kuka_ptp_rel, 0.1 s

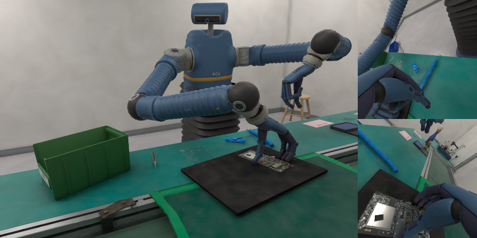R joints 72 38 -55 78 95 -78 -51, 859 -224 25, 0 2 -100, 14 99 2, 82, tips 15 -7 141, 23 91 142, 6 90 142, -10 92 137. L joints 100 27 -87 88 117 -79 -61, 741 0 149, 7 12 -99, 50 86 14, 0, tips 17 -30 144, 15 -56 142, 6 -32 79, -9 -32 71. Torso joints 242. Camera 1383 -705 358, -91 32 -28, 34 94 -5

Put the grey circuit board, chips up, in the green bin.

R: PTP_REL {A1 -0.11, A2 0.19, A3 0.04, A4 0.27, A5 -0.16, A6 0.26, A7 0.51}
R: GRIP(83.9)
R: SET_middle({middle_x 0.0, middle_y 0.9, middle_z 0.6})
L: GRIP(2.3)
